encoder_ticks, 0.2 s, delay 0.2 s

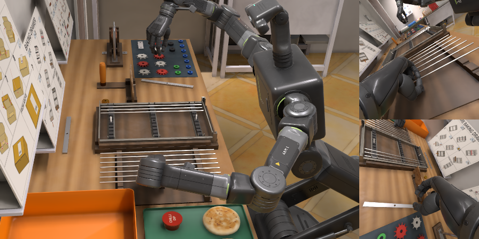R joints 125 76 -82 102 115 -81 -19, 473 -332 971, 0 0 -100, 63 77 0, 22, tips 15 28 124, 24 65 125, 6 65 125, -10 40 66, -21 40 59. L joints 91 59 -68 73 133 -93 -71, 516 304 835, -16 -26 -95, -1 97 -26, 0, tips 18 -37 105, 19 -52 107, 7 -44 71, -10 -40 63, -21 -39 57. Torso joints 130. Base. Camera 639 1454 1803, -12 -83 -54, -99 11 5
3475,2914,1113,3210,3353,1123,1827,22,15,28,124,24,65,125,6,65,125,-10,40,66,-21,40,59,3080,2721,1277,2874,3561,992,1240,0,18,-37,105,19,-52,107,7,-44,71,-10,-40,63,-21,-39,57,130,0,0,2048

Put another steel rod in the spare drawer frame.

3476,2914,1113,3210,3353,1122,1827,22,15,28,124,24,65,125,6,65,125,-10,41,65,-22,39,59,3125,2715,1289,2868,3567,958,1283,0,18,-41,104,20,-49,105,7,-44,66,-10,-40,60,-20,-40,54,130,0,0,2048
